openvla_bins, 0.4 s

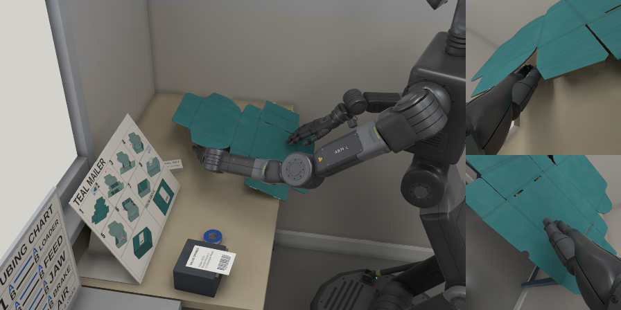R 306 -22 1876, -5 81 59, -100 -6 0, 29, tips 55 104 74, 27 143 97, 4 153 102, -17 145 98, -40 123 85. L -86 55 1777, -22 61 76, 4 79 -62, 29, tips 56 -104 74, 27 -143 96, 4 -153 102, -18 -145 98, -39 -120 88. Base. Camera 1901, 1 -81 -59

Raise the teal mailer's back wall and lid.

94 131 147 128 124 126 77 128 128 128 128 128 128 128 128 128 128 128 128 128 128 128 128 127 128 128 128 128 79 128 128 128 128 128 129 128 128 128 128 128 128 128 128 128 128 128 128
